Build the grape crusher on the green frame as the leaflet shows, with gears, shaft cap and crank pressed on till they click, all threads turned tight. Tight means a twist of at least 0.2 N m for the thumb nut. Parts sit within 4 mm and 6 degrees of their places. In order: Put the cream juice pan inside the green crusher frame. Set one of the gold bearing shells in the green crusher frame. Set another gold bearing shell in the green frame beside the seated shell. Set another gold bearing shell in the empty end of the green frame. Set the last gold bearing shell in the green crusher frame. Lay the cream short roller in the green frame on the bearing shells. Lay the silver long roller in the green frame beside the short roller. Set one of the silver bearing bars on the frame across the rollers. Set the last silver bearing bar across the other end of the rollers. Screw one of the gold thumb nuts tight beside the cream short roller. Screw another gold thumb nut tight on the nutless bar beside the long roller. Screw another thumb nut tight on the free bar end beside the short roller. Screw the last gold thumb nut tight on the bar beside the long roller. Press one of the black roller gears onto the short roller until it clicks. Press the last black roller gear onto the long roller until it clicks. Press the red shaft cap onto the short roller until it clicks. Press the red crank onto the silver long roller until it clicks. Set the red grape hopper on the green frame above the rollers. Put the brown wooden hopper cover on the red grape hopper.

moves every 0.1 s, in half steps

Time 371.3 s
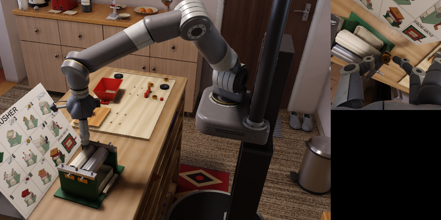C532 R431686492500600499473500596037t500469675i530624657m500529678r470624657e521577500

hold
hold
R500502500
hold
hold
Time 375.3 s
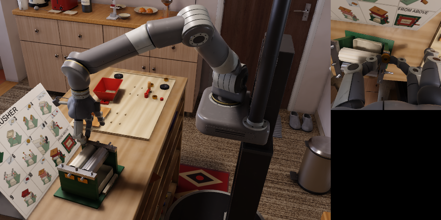C532 R431686492500600500516500599018t500477675i530607671m500519677r470603673e523580495

Rr500494503
Ri500497502r500494503
hold
R501500503500504500500
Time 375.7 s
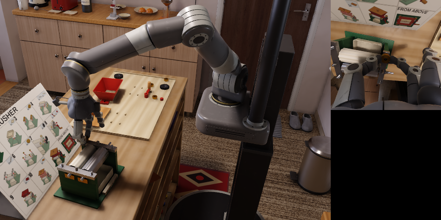C532 R431686492500600500518500598018t500477675i530604673m500519677r470595676e523580494

R501500503500514500500
R501500503500526500500
R502500501500532500500t500525489i500501499
R502500501500532500500
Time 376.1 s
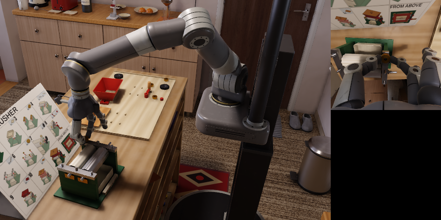C532 R431686492500600500535500594019t500477675i530603673m500519677r470595676e524581493

R502500501500520500500
R499500502500508500500i500498501
R498500503
Ri500496502
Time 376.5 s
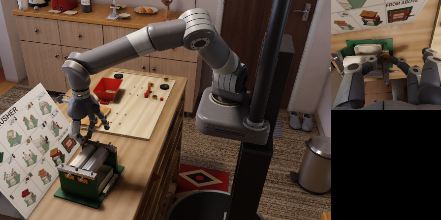C532 R432686492500600500540500592018t500477675i530602673m500519677r470595676e524582492

R498500503500504500500
R498500503500514500500
R498500503500526500500i500497501
R498500503500532500500
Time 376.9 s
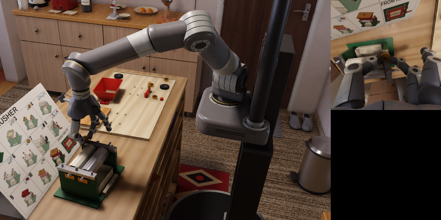C532 R432686491500600500549500587017t500478675i530599675m500518676r470595676e524582490

R495498504500530500500
R496498507500518500500i500497501m500467483
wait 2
Rt500519492m500474488
Rt500506498m500491497
Rt500499500i500501500m500501500
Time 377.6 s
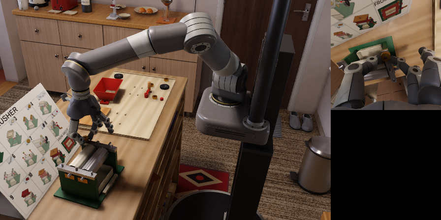C532 R432686491501600499561500579017t500478675i530595676m500518676r470595676e525583489

Rt500498500m500502500
Rt500498500m500503500
Rt500497500m500503500
R498500503t500496500i500514492m500506501r500515492
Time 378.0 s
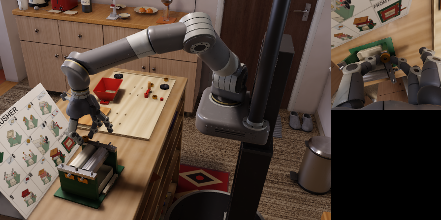C532 R432686492500600500561500579024t500474676i530596676m500521677r470595676e524583489

Rt500496500i500517490m500506501r500519489
Rt500496500i500518489r500519489
Rt500499500i500515489r500516489
Ri500512491r500511491
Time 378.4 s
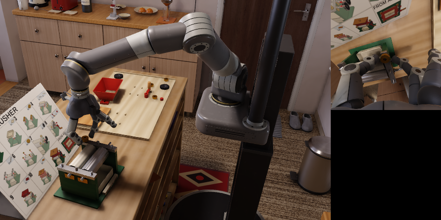C532 R431686492500600500561500579034t500469676i530616664m500527678r470617663e524584489

Rm500501500
Ri500504496r500505496
hold
Ri500501499
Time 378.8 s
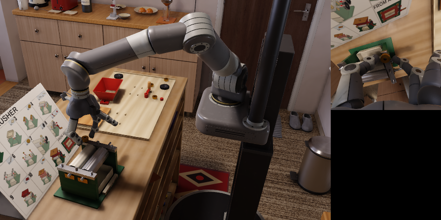C532 R431686492500600500561500579035t500470676i530621660m500528678r470623659e524584489

Ri500503497r500502498
Ri500503497
Ri500505496
hold
R502496501
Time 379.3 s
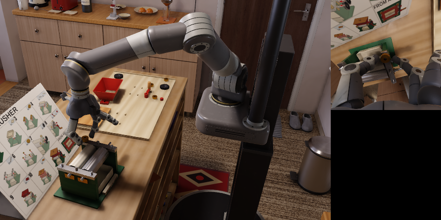C532 R431686492500600500561500579035t500470676i530623659m500528678r470624657e524584489

R502492501
R500488500
R500484500
R500482500
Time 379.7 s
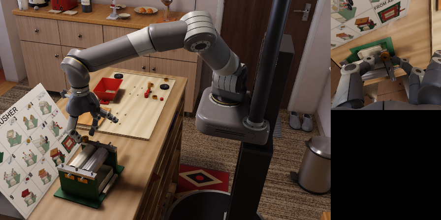C532 R432683492500600500561500579035t500470676i530624658m500528678r470625657e525583490

R500488500
hold
hold
R508484518500492500500
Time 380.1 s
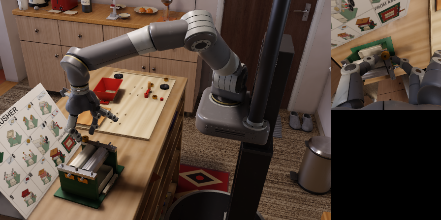C532 R432682492500600500560500580035t500470676i530624658m500528678r470624657e525582490

R520468540500482500500
R534470569500470500500
R543484588500458500500
R548496596500450500500
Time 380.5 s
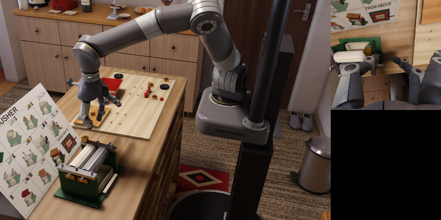C532 R439677509500600499537501593035t500470676i530624658m500528678r470625657e530572500

R550500597500446500500
R549502598501442498500
R547504597501438498500
R546508595502438501500e520468561
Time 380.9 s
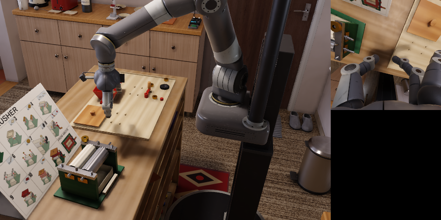C532 R450678531500600499491501600035t500470676i530624658m500528678r470625657e535562516

R546508592502438501500
R545508589501438498500
R543510588501436498500
R543512588501436498500
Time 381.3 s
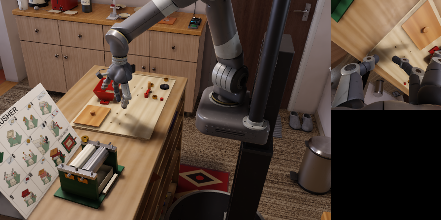C532 R459680551500600499445501583035t500470676i530624658m500528678r470625657e538556529

R542512585502438501500
R542514585502438501500
R542514585501436498500
R542516585501436498500
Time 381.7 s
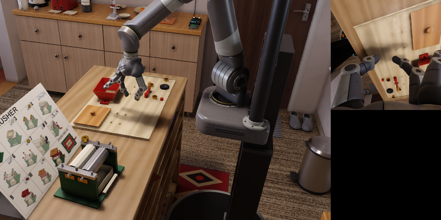C532 R468683570500600499412500547035t500470676i530624658m500528678r470625657e541554540

R542518585500436500500
R543520588502436501500
R544522591502436501500
R546526592501438498500
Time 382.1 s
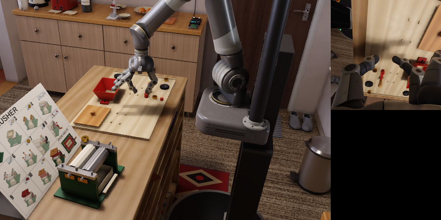C532 R477687588499600499400500506035t500470676i530624658m500528678r470625657e540554547

R544528594501440498500
R546532592502442501500e469512533
R546538592502444501500
R542546585503448499500
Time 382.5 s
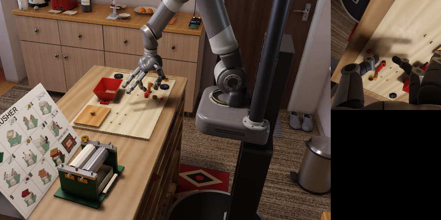C532 R488696611500600499410500457035t500470676i530624658m500528678r470625657e532557555

R536554577502454501500
R527552553500466500500
R516542528500478500500
R506524510
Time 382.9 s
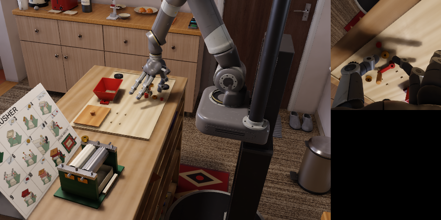C532 R492707621500600499422499437035t500470676i530624658m500528678r470625657e525562566

R501506503502498501500
hold
hold
R498516499503500499500
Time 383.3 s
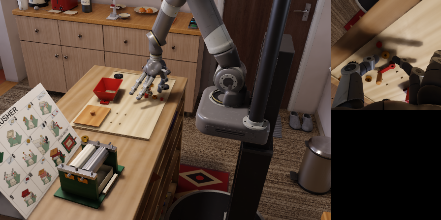C532 R492707622500600500422500437035t500470676i530624658m500528678r470625657e524562567

R498530499503498499500
R498532499
R502526501
R502514501
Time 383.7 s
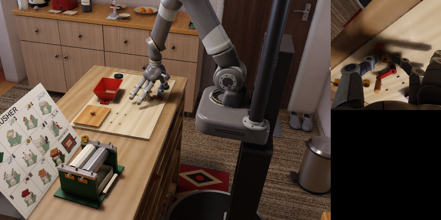C532 R492713622500600500423501437035t500470676i530624658m500528678r470625657e520565569

hold
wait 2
Rt500505500i500501499m500496500
hold
Rm500496500
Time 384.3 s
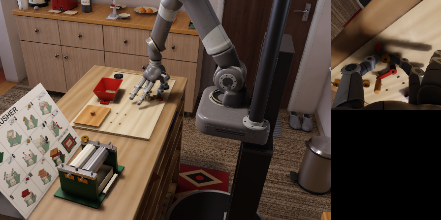C532 R492713622500600501423501436031t500471676i530623658m500526678r470625657e520565569

Rt500505500m500496500
Rt500505500m500496500
Rt500505500m500496500
Rt500501500m500499500
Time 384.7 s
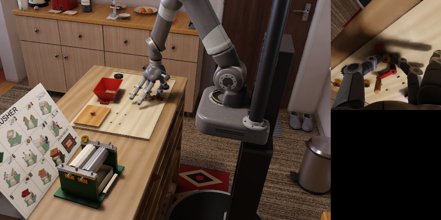C532 R492713622500600501423501436023t500476676i530623659m500522678r470625657e520565569

Rt500507497i500500499m500490496r500497503
Rt500514495i500497503m500479492r500493506
Rt500519492i500493505m500472487r500493506
Ri500493506m500473488r500492506
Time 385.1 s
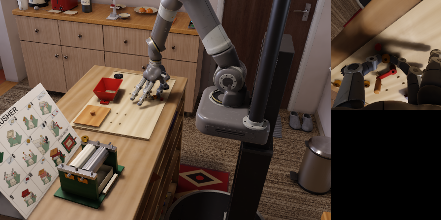C532 R492713621500600501423501436019t500477675i530618663m500520677r470619662e520565569

Ri500492506r500492506
Ri500492505m500473488r500492506
R500496500i500493505r500492505
R500490500i500494504r500492505
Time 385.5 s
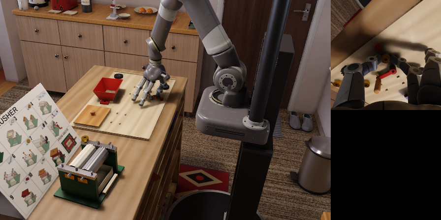C532 R492713621500600500423500436019t500478675i530608670m500520677r470608670e520565569

R500484500i500494504r500493504
R500480500i500498501r500492504
R500480500
R500486500i500499500r500494503
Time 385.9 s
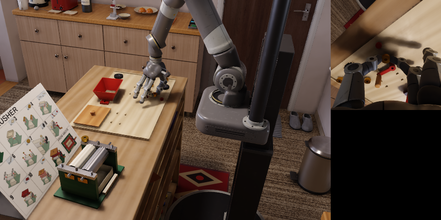C532 R492709621500600501423500436019t500478675i530605672m500520677r470600674e523563567

R500494500i500498501r500494503
Ri500497502
Ri500496502
Ri500498501
Ri500508495r500512494
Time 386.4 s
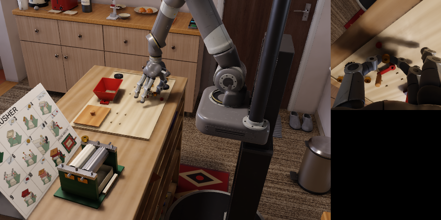C532 R492709621500600501423500436019t500478675i530600674m500520677r470595676e523563567

Ri500511493
Ri500511493r500511494
Ri500511492r500511493
Ri500511492r500511493
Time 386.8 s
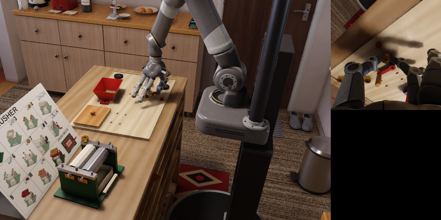C532 R492709621500600501423500436019t500478675i530615665m500520677r470611668e523563567

Ri500510492r500511492
Ri500509492r500508494
Rr500506495
hold
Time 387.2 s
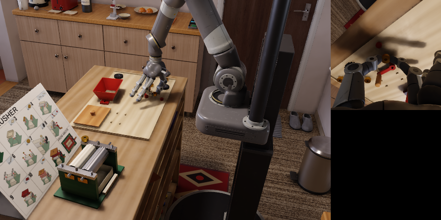C532 R492709621500600501423500436019t500478675i530625657m500520677r470621660e523563567

hold
R498474492500496500500
R493450477500490500500
R487442448500482500500
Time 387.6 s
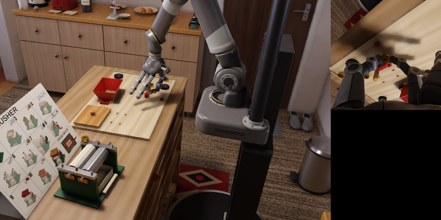C532 R491703619500600501425500434019t500478675i530626656m500520677r470622659e528560564

R479448425498474499500
R473456412498470499500
R473464405500468500500
R472470402501466498500
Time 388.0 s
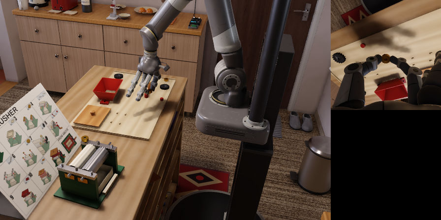C532 R486693600499600501442500419019t500478675i530626656m500520677r470622659e540554555

R470474401499464497500
R469476403498462499500
R472478402497462501500
R473480400497460501500
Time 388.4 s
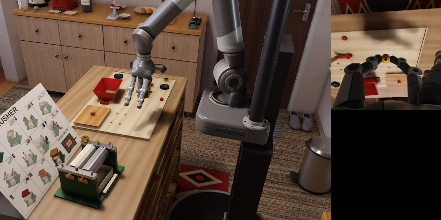C532 R480687575500600501471501404019t500478675i530626656m500520677r470622659e548551551

R471482399498458499500
R470484401500456500500
R470486401498456499500
R470486401498456499500
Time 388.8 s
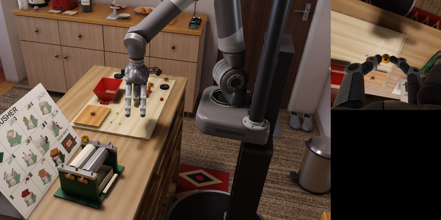C532 R474683553501600501505501400019t500478675i530626656m500520677r470622659e549551547

R470486401497456501500
R470488401497456501500e486504476
R471488399500456500500
R470490398500456500500
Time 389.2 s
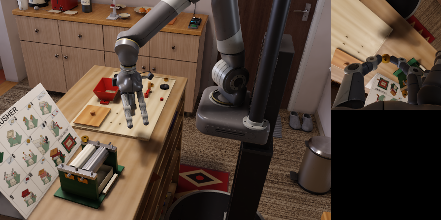C532 R467681530500600501539501408019t500478675i530626656m500520677r470622659e546552542

R470490401497456501500
R470490401497456501500
R470492401500456500500
R471494399500456500500
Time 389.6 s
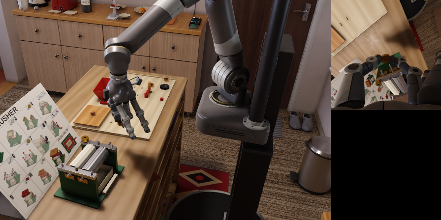C532 R461679507501600501568501427019t500478675i530626656m500520677r470622659e539555536

R471494399497458501500
R471494399497460501500
R470494401497462501500e464524458
R470496401499462502500
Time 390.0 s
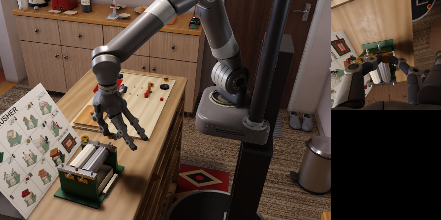C532 R455678485501600500587500451019t500478675i530626656m500520677r470622659e531559528

R471498399499464502500
R471500399500466500500
R470502401500468500500
R470506401497470501500
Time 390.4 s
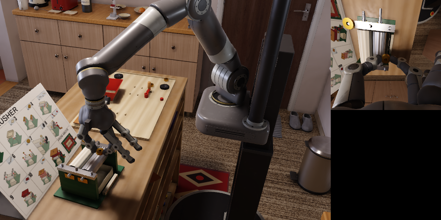C532 R449678462501600501597500476019t500478675i530626656m500520677r470622659e521568517

R474510406497472501500
R479514429499480502500
R486516452499488502500
R494510478497494501500
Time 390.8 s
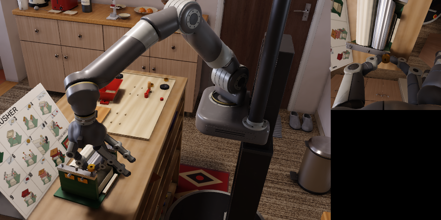C532 R445681447501600501599499489019t500478675i530626656m500520677r470622659e514577509

R498502496
hold
hold
R501500503499488502500
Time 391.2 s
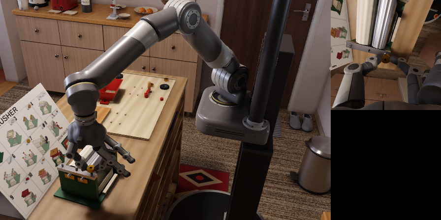C532 R445681447500600500600500491019t500478675i530626656m500520677r470622659e514577509

R501502503499474502500
R501502503500468500500
R502504501500470500500e498502499
R500512500500482500500
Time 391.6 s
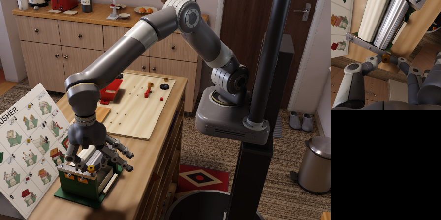C532 R445682448500600500599500513019t500478675i530626656m500520677r470622659e513577510

R502518501
hold
R499504502
hold
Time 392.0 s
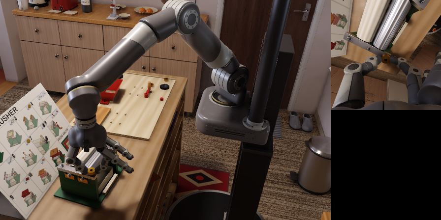C532 R445685448500600500599500514019t500478675i530626656m500520677r470622659e513578509

hold
R500502500500528500500
R502502501500560500500
R502502501500582500500
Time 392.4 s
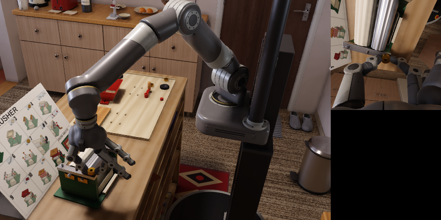C532 R445685448500600500599500484019t500478675i530626656m500520677r470622659e513577508

R502502501500598500500
R502502501500606500500
R502502501500606500500e522500471
R500502500500606500500
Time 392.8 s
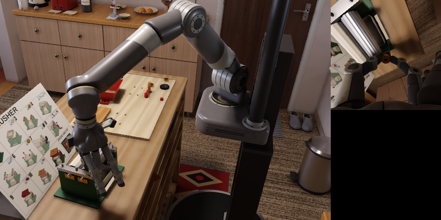C532 R445685448500600500557500418019t500478675i530626656m500520677r470622659e517577504

R501502498502606501500
R500502500500606500500
R500502500500606500500
R500502500500606500500
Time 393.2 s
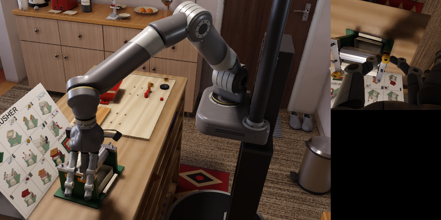C532 R445685448500600500478500402019t500478675i530626656m500520677r470622659e521578499

R500502500500606500500e520506470
R500502500500606500500
R500502500500610500500
R500502500500610500500
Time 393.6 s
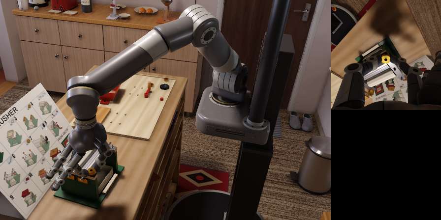C532 R445685448500600500419500442019t500478675i530626656m500520677r470622659e525579493

R500502500500610500500e521516468
R500502500500610500500
R500502500500610500500
R500502500500610500500
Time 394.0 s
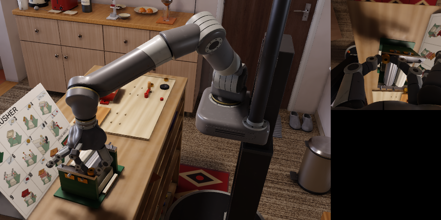C532 R445685448500600500406500533019t500478675i530626656m500520677r470622659e530583487

R500502500500612500500e520524463
R499502502500612500500
R499502502500610500500
R499502502500610500500
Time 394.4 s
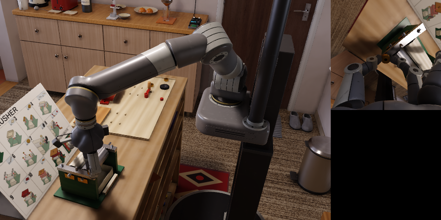C532 R445685448500600500464500593019t500478675i530626656m500520677r470622659e534588479

R499502502500610500500e518534462
R499502502500610500500
R501502503500610500500
R501504503500610500500
